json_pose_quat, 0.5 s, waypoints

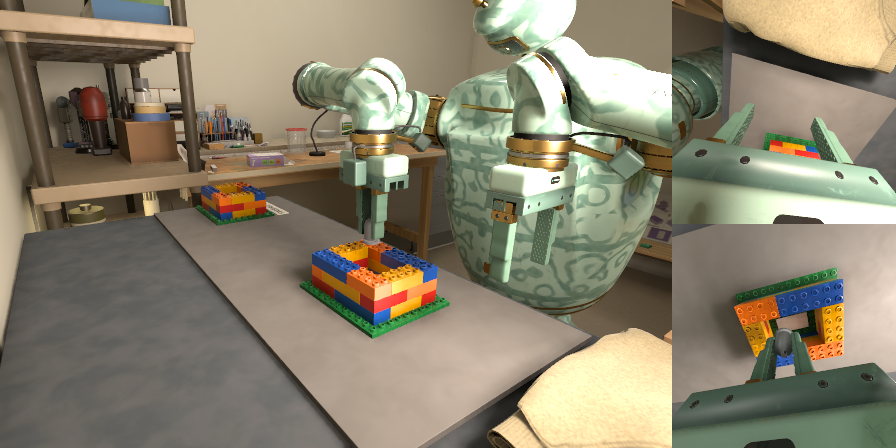R 480 -22 120, -1 0 -100, -3 100 0, 21. L 421 202 128, 0 0 -100, 100 4 0, 80. Base. Camera 867 460 323, -53 -79 -30, -83 55 0
{"right": {"position": [0.480, -0.022, 0.120], "rotation": [0.007, 0.015, -1.000, 0.002], "gripper": 0.021}, "left": {"position": [0.421, 0.202, 0.128], "rotation": [0.002, 0.693, 0.721, 0.001], "gripper": 0.080}, "base": [0.000, 0.000, 0.000]}

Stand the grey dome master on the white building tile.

{"right": {"position": [0.485, -0.006, 0.108], "rotation": [0.003, 0.015, -1.000, -0.002], "gripper": 0.000}, "left": {"position": [0.420, 0.201, 0.128], "rotation": [0.001, 0.696, 0.718, 0.000]}}
